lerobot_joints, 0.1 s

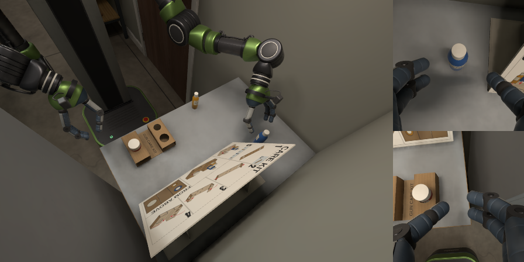R joints -2 5 133 39 -98 99, 543 -137 163, 59 0 -81, 0 -100 0, 22, tips 0 -20 146, 12 19 146, -12 19 146. L joints 20 44 63 48 -90 66, 797 366 119, 55 1 -83, 2 -100 0, 71, tips 0 45 145, 12 -44 147, -12 -43 147. Torso joints 545. Base. Camera 921 -67 687, -35 33 -88, 57 82 9
{"right_j1.pos": -2.3, "right_j2.pos": 4.9, "right_j3.pos": 133.0, "right_j4.pos": 39.0, "right_j5.pos": -97.8, "right_j6.pos": 98.9, "right_grip.pos": 17, "right_thumb_x.pos": 0.0, "right_thumb_y.pos": -20.3, "right_thumb_z.pos": 145.6, "right_index_x.pos": 11.5, "right_index_y.pos": 18.9, "right_index_z.pos": 146.3, "right_middle_x.pos": -11.5, "right_middle_y.pos": 18.6, "right_middle_z.pos": 146.1, "left_j1.pos": 19.9, "left_j2.pos": 43.9, "left_j3.pos": 63.2, "left_j4.pos": 48.3, "left_j5.pos": -90.2, "left_j6.pos": 66.2, "left_grip.pos": 56, "left_thumb_x.pos": 0.0, "left_thumb_y.pos": 44.6, "left_thumb_z.pos": 145.3, "left_index_x.pos": 11.5, "left_index_y.pos": -44.0, "left_index_z.pos": 146.9, "left_middle_x.pos": -11.5, "left_middle_y.pos": -43.4, "left_middle_z.pos": 146.6, "t1.pos": 544.7, "forward.pos": 0.0, "left.pos": 0.0, "turn_left.pos": 0.0}

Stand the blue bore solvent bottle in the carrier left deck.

{"right_j1.pos": -2.2, "right_j2.pos": 5.3, "right_j3.pos": 132.0, "right_j4.pos": 39.0, "right_j5.pos": -97.6, "right_j6.pos": 98.6, "right_grip.pos": 18, "right_thumb_x.pos": 0.0, "right_thumb_y.pos": -20.2, "right_thumb_z.pos": 145.6, "right_index_x.pos": 11.5, "right_index_y.pos": 19.0, "right_index_z.pos": 146.3, "right_middle_x.pos": -11.5, "right_middle_y.pos": 18.9, "right_middle_z.pos": 146.1, "left_j1.pos": 19.8, "left_j2.pos": 44.6, "left_j3.pos": 61.4, "left_j4.pos": 48.2, "left_j5.pos": -89.4, "left_j6.pos": 65.6, "left_grip.pos": 57, "left_thumb_x.pos": 0.0, "left_thumb_y.pos": 44.6, "left_thumb_z.pos": 145.3, "left_index_x.pos": 11.5, "left_index_y.pos": -44.3, "left_index_z.pos": 146.9, "left_middle_x.pos": -11.5, "left_middle_y.pos": -43.8, "left_middle_z.pos": 146.6, "t1.pos": 544.7, "forward.pos": -1.4, "left.pos": 0.0, "turn_left.pos": 0.0}
